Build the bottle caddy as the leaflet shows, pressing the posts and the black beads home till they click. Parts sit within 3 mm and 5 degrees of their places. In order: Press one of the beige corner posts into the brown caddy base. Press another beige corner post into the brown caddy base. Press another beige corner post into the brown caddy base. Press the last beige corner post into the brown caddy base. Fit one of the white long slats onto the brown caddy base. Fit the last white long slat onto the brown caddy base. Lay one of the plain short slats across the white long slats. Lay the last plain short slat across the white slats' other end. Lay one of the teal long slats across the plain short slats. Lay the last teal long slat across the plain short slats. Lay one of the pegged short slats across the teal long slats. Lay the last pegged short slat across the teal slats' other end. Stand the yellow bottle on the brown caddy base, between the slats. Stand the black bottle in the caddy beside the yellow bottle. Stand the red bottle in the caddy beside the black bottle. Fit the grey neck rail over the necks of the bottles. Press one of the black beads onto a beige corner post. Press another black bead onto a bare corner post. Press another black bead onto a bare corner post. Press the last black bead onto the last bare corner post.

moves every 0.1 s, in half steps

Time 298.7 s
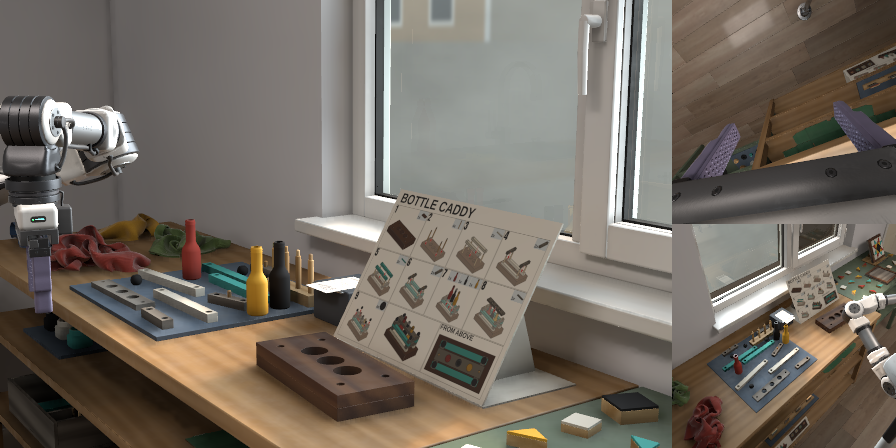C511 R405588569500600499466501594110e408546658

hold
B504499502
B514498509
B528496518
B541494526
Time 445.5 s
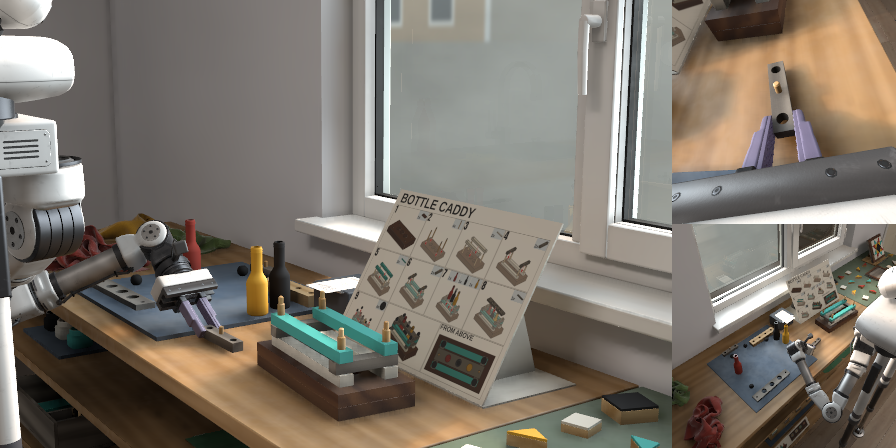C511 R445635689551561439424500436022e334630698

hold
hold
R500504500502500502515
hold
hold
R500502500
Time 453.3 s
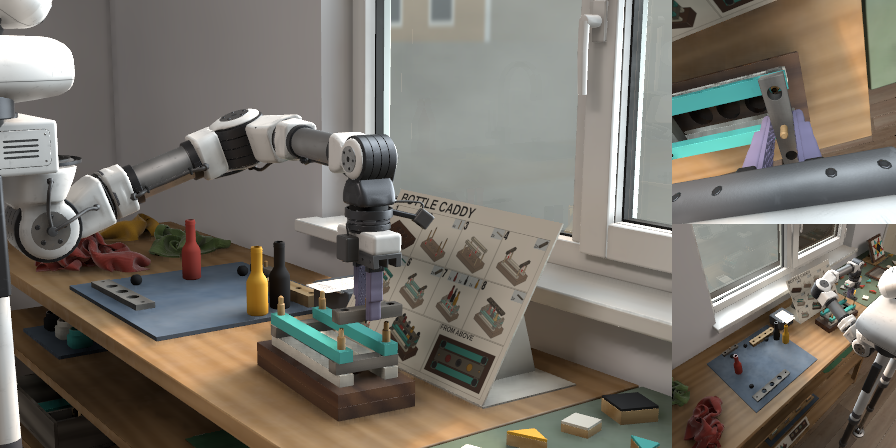C511 R513605604500600499545499411022e462546679

R492522500
R496526499500500500500
R498526500e505520505
R500524502
R500524500
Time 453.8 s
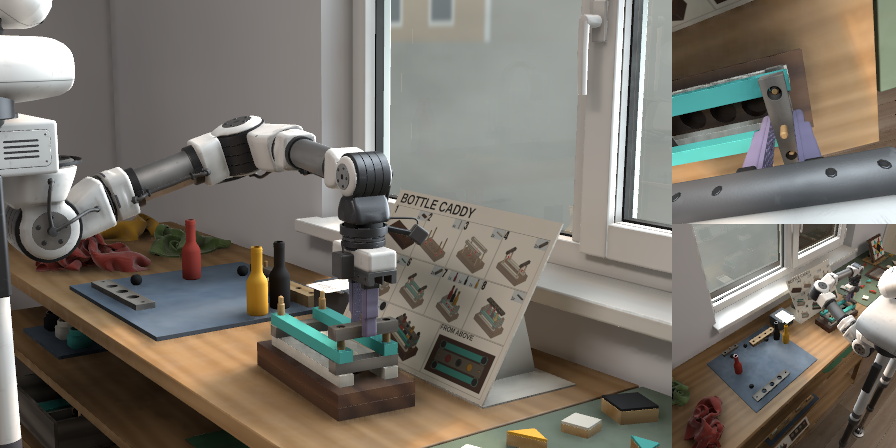C511 R512611604501600500546499411022e463550680

R500526498
R500516498
R498506500
hold
hold
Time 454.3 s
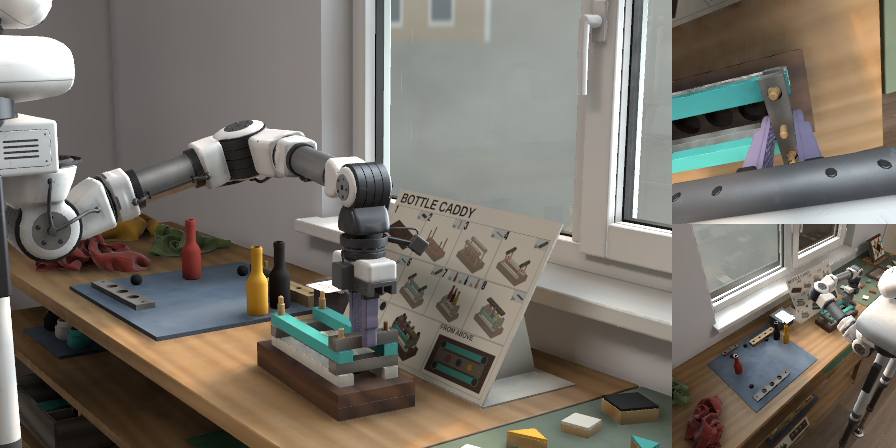C511 R512614604501600499546499411022e463551680

R500502500500500500515
hold
hold
hold
hold
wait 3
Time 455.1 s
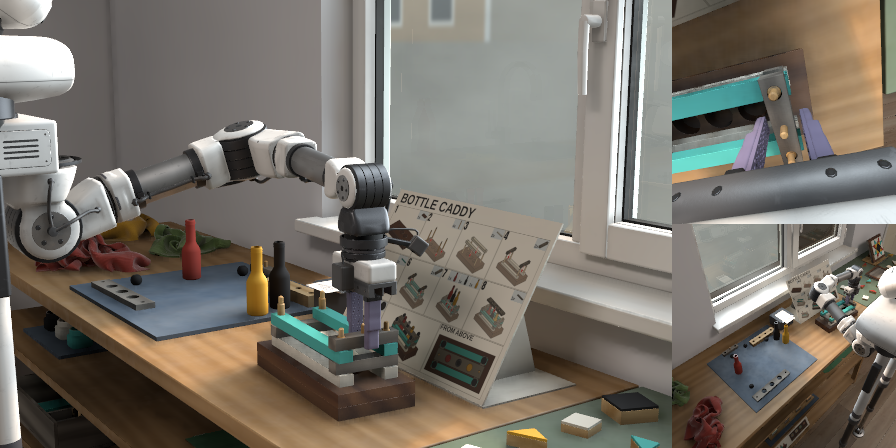C511 R512614604501600499546499411037e463551680

R500488500
R500474500
R500452500
R500438500
R500446500
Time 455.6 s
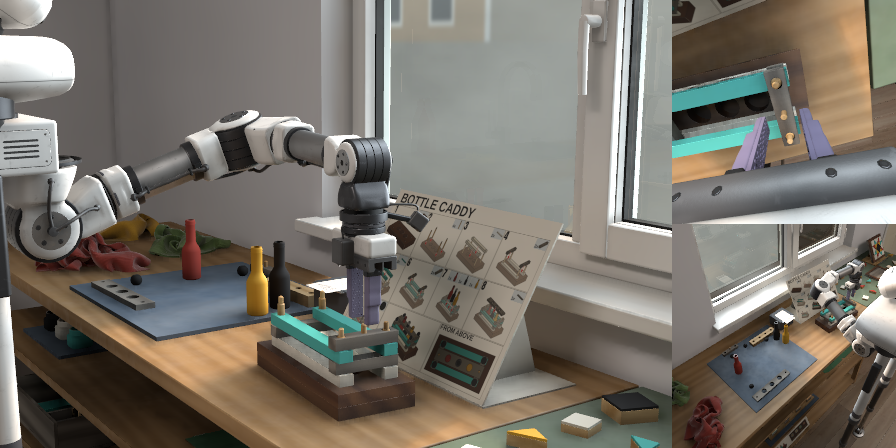C511 R512604604501600499546499411037e462547680

R500464500
R500484500
hold
hold
hold
R500500500 B500505500
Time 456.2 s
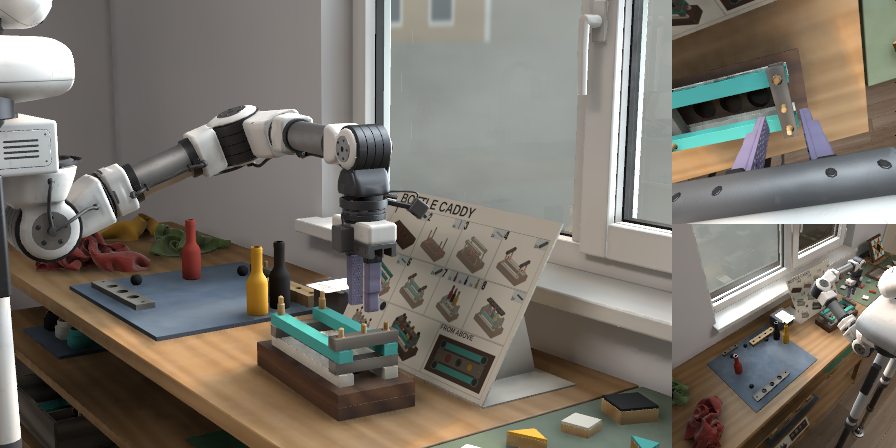C511 R512601604501600499546499411037e461545679

B500514500
B500523500
B500530500
B500534500
B500535500
